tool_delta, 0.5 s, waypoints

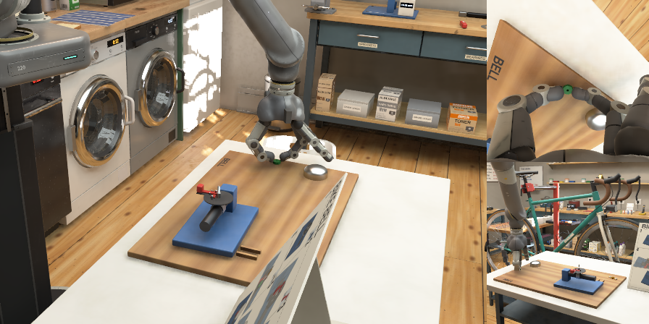R 108 594 1322, 0 100 0, 97 0 24, 12, tips 0 -19 157, 30 125 157, 0 17 160, -30 125 157. Camera 1478, 2 42 91, 100 -4 0

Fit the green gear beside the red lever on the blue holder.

R499500500500500500488t500504498i500493506m500493498r500492507
